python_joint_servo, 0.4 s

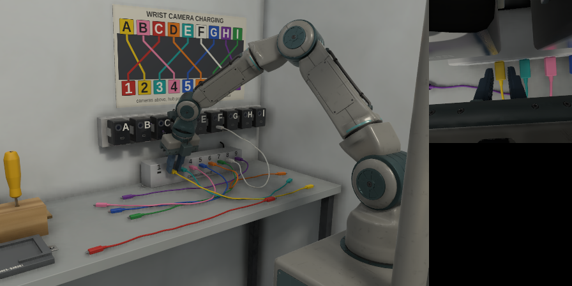R joints 3 37 29 93 -43 36 48, 672 158 62, 41 0 -91, 1 -100 0, 22. Torso joints 457. Camera -348 766 401, 78 -59 -21, -60 -80 2
arm.servo_j([0.057, 0.650, 0.503, 1.631, -0.747, 0.634, 0.836])
arm.gripper.move(0.022)
torso.move(0.457)

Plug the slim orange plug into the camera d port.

arm.servo_j([0.030, 0.546, 0.453, 1.737, -0.727, 0.639, 0.982])
